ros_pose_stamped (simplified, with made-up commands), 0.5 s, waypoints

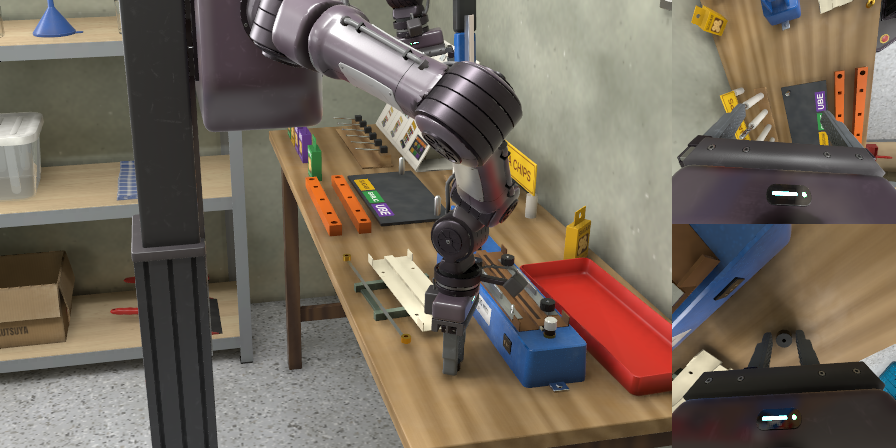R 297 -256 15, 0 -1 -100, -53 -85 1, 33. L 411 303 281, 19 -11 -98, -94 27 -22, 110. Base. Camera -105 -1372 726, 18 91 -38, 98 -20 -1
right_pose: {position: {x: 0.2973, y: -0.2556, z: 0.0150}, orientation: {x: 0.962, y: -0.274, z: -0.001, w: 0.003}}
right_gripper: {position: 0.0335}
left_pose: {position: {x: 0.4115, y: 0.3031, z: 0.2808}, orientation: {x: -0.597, y: 0.794, z: -0.102, w: 0.045}}
left_gripper: {position: 0.1100}
base: {forward: 0.0000, left: 0.0000, turn_left: 0.000}

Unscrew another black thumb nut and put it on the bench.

right_pose: {position: {x: 0.2984, y: -0.2553, z: 0.0659}, orientation: {x: 0.879, y: -0.476, z: 0.001, w: -0.001}}
left_pose: {position: {x: 0.4113, y: 0.3031, z: 0.2810}, orientation: {x: -0.597, y: 0.794, z: -0.102, w: 0.044}}
base: {forward: -0.0002, left: 0.0000, turn_left: 0.000}
